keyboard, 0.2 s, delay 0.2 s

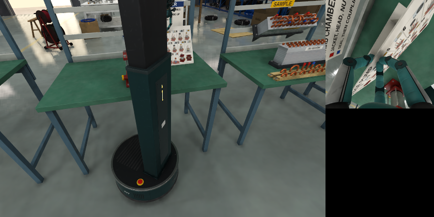R 14 293 1401, -4 99 16, 23 17 -96, 7, tips 0 -22 152, 6 3 152, -5 3 151. Base. Camera 1328, -2 62 79, 100 3 0

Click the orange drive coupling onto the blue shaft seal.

> z40 thumb 0 -13 2 index 20 11 2 middle -20 11 3
